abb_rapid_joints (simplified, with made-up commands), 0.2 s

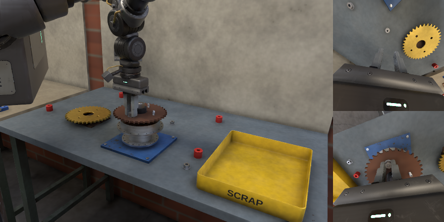R joints 111 -11 -118 111 -53 9 -11, 383 30 141, 0 0 -100, -65 76 0, 16. L joints 114 47 -120 128 -71 6 69, 422 318 183, 0 0 -100, -99 14 0, 30. Torso joints 756. Base. Camera 246 -795 471, 28 89 -36, 96 -29 3
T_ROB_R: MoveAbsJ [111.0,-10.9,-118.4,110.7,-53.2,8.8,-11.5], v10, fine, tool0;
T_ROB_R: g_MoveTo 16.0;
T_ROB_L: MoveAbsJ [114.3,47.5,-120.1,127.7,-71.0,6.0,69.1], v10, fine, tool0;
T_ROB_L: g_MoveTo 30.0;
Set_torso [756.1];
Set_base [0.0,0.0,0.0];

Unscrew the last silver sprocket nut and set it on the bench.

T_ROB_R: MoveAbsJ [113.1,-11.9,-120.6,111.0,-49.8,9.5,-40.1], v50, fine, tool0;
T_ROB_R: g_MoveTo 0.0;
Set_base [0.2,0.0,0.0];
